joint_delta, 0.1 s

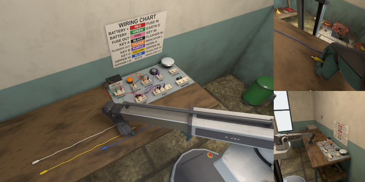R joints -48 76 305 10 -111 -131, 475 476 -5, 12 -32 -94, -99 -12 -8, 0, tips 19 38 103, 19 58 103, 7 32 71, -8 28 65, -17 31 57. Torso joints 677. Base. Camera 97 568 841, 61 -23 -76, -38 -92 -3

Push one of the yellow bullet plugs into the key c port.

R502512492503498500500t500508495i502493496m500500499r499500498l500500500 B500500500
